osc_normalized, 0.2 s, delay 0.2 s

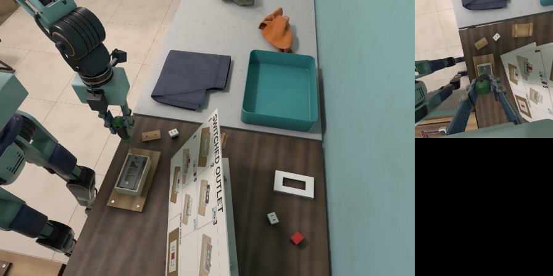R 424 78 1033, -2 2 -100, 99 10 -1, 31. Base. Camera 723 -290 1601, -11 54 -83, 98 18 -1

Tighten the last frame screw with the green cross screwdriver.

[-0.001, 0.003, 0.000, 0.003, 0.000, -0.714, 0.70, 0.000, 0.000, 0.000]
